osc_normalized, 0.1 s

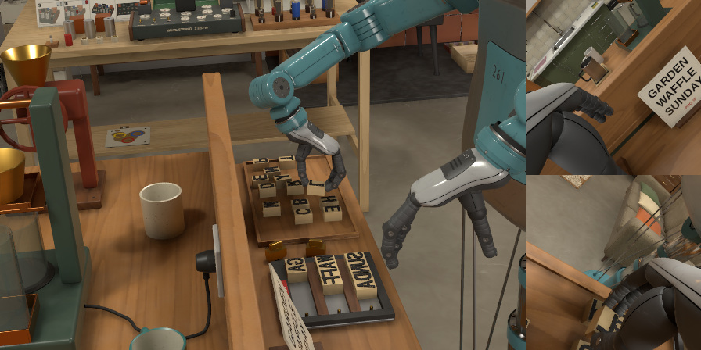R 340 -339 71, 9 -5 -99, -90 41 -10, 31, tips 15 23 124, 22 69 126, 4 70 125. L 416 340 312, 0 0 -100, -97 26 0, 96, tips 15 12 123, 21 -106 124, 4 -106 125. Base. Camera 834 1123 853, -23 -87 -44, -96 28 -5

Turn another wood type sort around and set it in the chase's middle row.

[0.028, 0.102, 0.007, -0.059, -0.073, -0.230, 0.66, 0.000, 0.000, 0.000, 0.000, 0.000, 0.000, 0.000, 0.000, 0.000, 0.000, 0.000, 0.000, 0.000, 0.000, 0.000, -1.00, 0.000, 0.000, 0.000, 0.000, 0.000, 0.000, 0.000, 0.000, 0.000, 0.000, 0.000, 0.000]
